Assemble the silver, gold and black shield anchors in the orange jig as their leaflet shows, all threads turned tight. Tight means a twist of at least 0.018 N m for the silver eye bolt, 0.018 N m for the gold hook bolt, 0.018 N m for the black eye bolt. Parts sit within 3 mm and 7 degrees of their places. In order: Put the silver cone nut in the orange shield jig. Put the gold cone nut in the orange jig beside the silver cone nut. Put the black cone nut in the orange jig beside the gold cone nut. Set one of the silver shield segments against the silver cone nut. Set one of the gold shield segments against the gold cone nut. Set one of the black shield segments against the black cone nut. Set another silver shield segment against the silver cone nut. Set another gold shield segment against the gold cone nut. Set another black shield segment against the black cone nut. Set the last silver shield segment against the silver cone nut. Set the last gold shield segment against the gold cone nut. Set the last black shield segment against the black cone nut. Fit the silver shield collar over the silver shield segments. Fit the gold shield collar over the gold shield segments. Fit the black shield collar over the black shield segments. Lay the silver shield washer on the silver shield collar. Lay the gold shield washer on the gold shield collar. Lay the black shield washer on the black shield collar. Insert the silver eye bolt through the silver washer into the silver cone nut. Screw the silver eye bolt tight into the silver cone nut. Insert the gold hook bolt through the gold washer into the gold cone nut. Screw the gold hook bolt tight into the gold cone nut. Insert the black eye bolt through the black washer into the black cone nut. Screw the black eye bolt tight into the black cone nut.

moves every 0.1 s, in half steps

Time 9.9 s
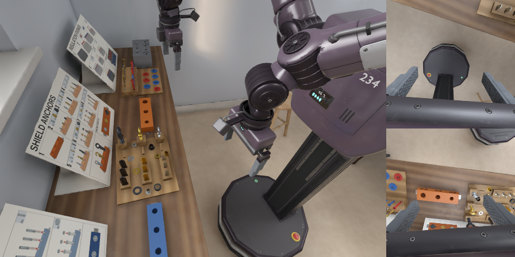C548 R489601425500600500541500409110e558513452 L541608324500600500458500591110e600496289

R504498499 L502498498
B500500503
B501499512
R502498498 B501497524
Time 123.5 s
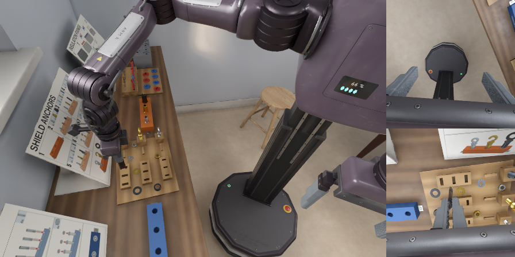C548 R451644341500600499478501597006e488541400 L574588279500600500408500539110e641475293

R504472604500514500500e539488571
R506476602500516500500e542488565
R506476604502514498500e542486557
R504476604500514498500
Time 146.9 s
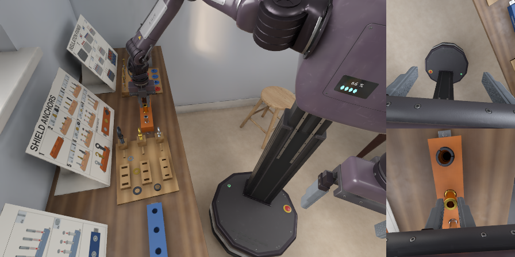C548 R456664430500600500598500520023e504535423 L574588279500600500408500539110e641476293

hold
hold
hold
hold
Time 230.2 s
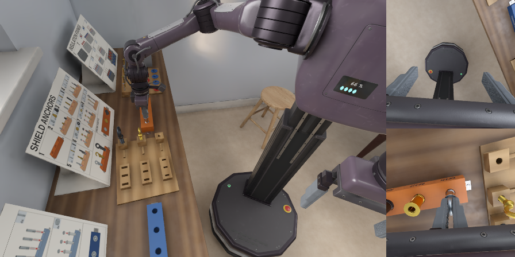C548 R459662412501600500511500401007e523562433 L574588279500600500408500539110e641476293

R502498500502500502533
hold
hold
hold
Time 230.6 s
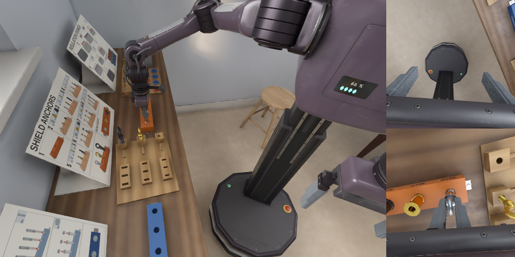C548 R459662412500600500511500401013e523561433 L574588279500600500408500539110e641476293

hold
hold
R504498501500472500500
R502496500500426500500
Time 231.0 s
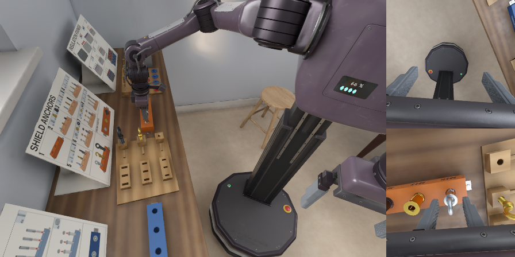C548 R459662412500600500513500401040e523560434 L574588279500600500408500539110e641476293

R502494500500394500500e480462499
R502496500500382500500
R502498500500382500500
R504498501500382500500e475460492
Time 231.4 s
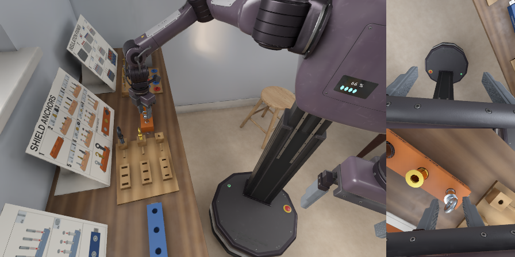C548 R459662412500600500586500449040e518551433 L574588279500600500408500539110e641476293

R502498500500382500500
R502498502500382500500
R502498500500382500500e472466483
R502498500500382500500
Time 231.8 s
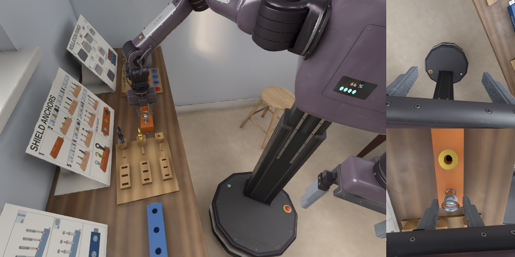C548 R459662412500600500593500536040e512542430 L574588279500600500408500539110e641476293

R502498502500382502500
R502498502500382502500e477468480
R502498500500384500500
R502498500500384500500
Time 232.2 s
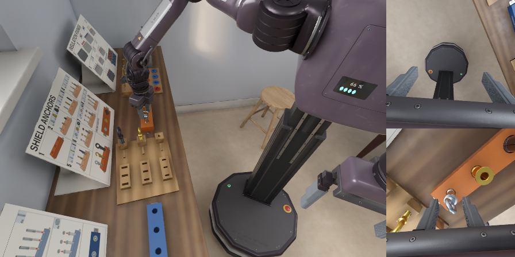C548 R459662412500600500530500595040e507535426 L574588279500600500408500539110e641476293

R504498501500408500500e481480481
R502498500500456500500
hold
hold
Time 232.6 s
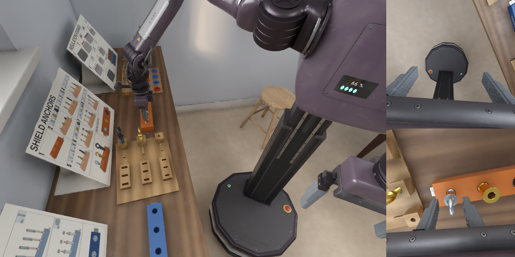C548 R459662412500600500489500599040e505532423 L574588279500600500408500539110e641476293

hold
hold
R504498501500500500460
hold
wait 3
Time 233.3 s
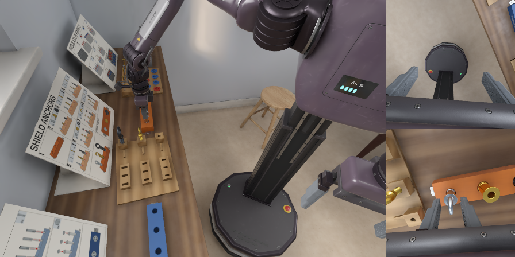C548 R459662412500600500489500599034e505532423 L574588279500600500408500539110e641476293

hold
hold
hold
R502498500500504502500
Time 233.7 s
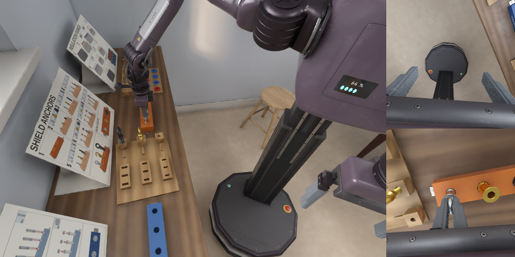C548 R459662412500600500489500599007e505532423 L574588279500600500408500539110e641476293

R502504500500532502500
R502510500500562500500
R502510500500576500500e507528509
R502512500498578500500e516530517
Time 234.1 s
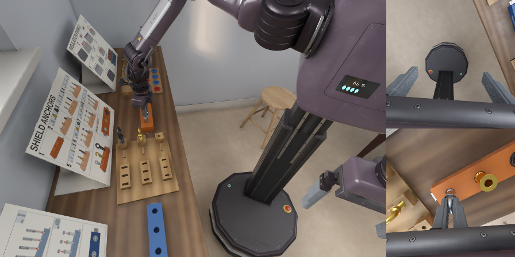C548 R459662412500600501527499596007e506535425 L574588279500600500408500539110e640476293

R502512500498578500500e514528514
R502510500500578500500e514528514
R502510500500578500500
R502510500500578500500
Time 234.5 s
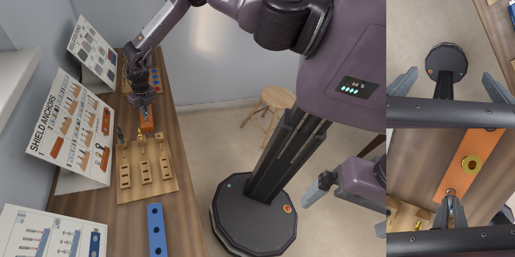C548 R459662412500600500576500565007e510540429 L574588279500600500408500539110e640476293

R502510500500578500500
R502510500500574500500
R502506500500546500500
R502502500
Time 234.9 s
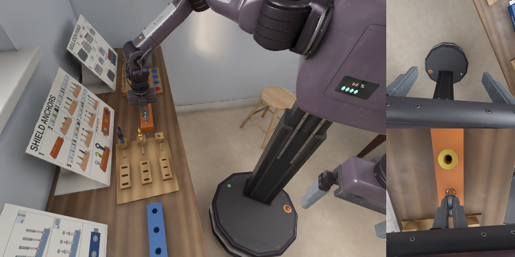C548 R459662412500600501597500523007e512543430 L574588279500600500408500539110e640476293

R502502500498504500500
R504502501e504510503
R504502501500500502500
hold
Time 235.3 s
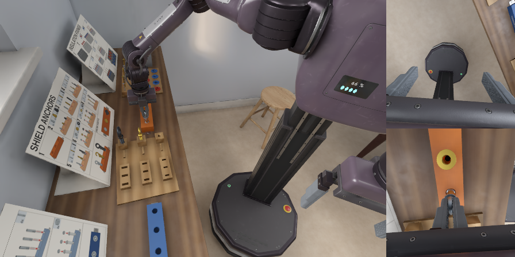C548 R459662412500600500598500521007e513544431 L574588279500600500408500539110e641476293

hold
R502502500500500500523
hold
hold
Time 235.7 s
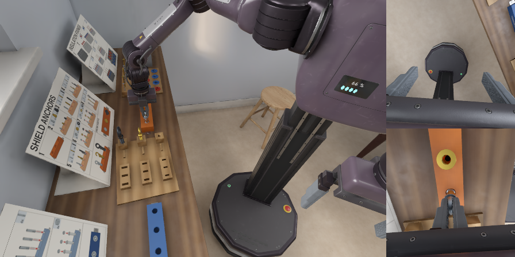C548 R459662412500600500598500521007e513544431 L574588279500600500408500539110e641476293

hold
hold
hold
hold
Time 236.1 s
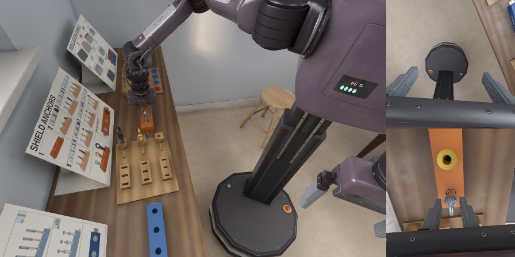C548 R459662412500600500598500521030e513544431 L574588279500600500408500539110e641476293

R504494501
R504488501
R504476501
R503464496
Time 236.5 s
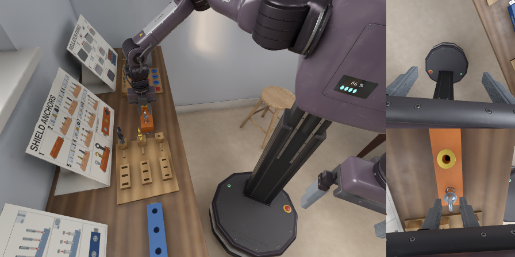C548 R459659412500600500598500521030e514543432 L574588279500600500408500539110e641476293

R501456482
R501456466500498500500
R499466443500496500500
R498478423500496500500e476510486
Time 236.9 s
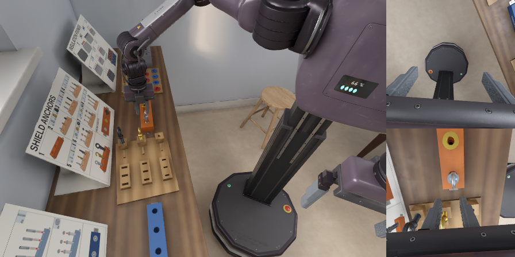C548 R459651403500600500597500523030e515540432 L574588279500600500408500539110e641476293

R497488415500496500500
R497492418500496500500
R498500439
R498506459498498500500
